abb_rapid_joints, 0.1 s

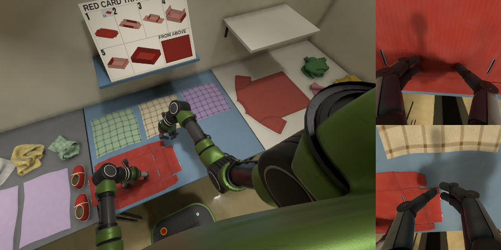R joints -5 11 79 40 -86 94, 530 -113 67, 0 0 -100, -2 -100 0, 4, tips 0 -11 146, 12 10 147, -12 10 147. L joints -6 -10 94 40 -83 89, 387 120 19, 0 0 -100, -3 -100 0, 71, tips 0 44 146, 12 -45 147, -12 -45 147. Torso joints 750. Base. Camera 93 -27 939, 46 -21 -86, -41 -91 0
T_ROB_R: MoveAbsJ [-4.7,10.8,78.8,39.8,-85.9,94.4], vmax, fine, tool0;
T_ROB_R: g_MoveTo 4.0;
T_ROB_R: Set_thumb [0.0,-10.9,145.6];
T_ROB_R: Set_index [11.5,10.3,146.9];
T_ROB_R: Set_middle [-11.5,10.3,146.9];
T_ROB_L: MoveAbsJ [-5.7,-10.0,94.1,40.0,-82.6,89.4], vmax, fine, tool0;
T_ROB_L: g_MoveTo 71.0;
T_ROB_L: Set_thumb [0.0,43.6,145.6];
T_ROB_L: Set_index [11.5,-44.5,146.7];
T_ROB_L: Set_middle [-11.5,-44.5,146.6];
Set_torso [749.9];
Set_base [0.0,0.0,0.0];

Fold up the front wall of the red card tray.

T_ROB_R: MoveAbsJ [-4.7,10.8,78.8,39.8,-86.0,94.4], vmax, fine, tool0;
T_ROB_R: Set_thumb [0.0,-10.6,146.0];
T_ROB_R: Set_index [11.5,10.4,147.1];
T_ROB_R: Set_middle [-11.5,10.4,147.1];
T_ROB_L: MoveAbsJ [-7.6,-10.3,93.9,40.4,-81.1,90.5], vmax, fine, tool0;
T_ROB_L: g_MoveTo 69.7;
T_ROB_L: Set_thumb [0.0,44.0,145.6];
T_ROB_L: Set_index [11.5,-42.6,146.9];
T_ROB_L: Set_middle [-11.5,-42.6,146.9];
Set_base [-0.1,0.1,0.0];
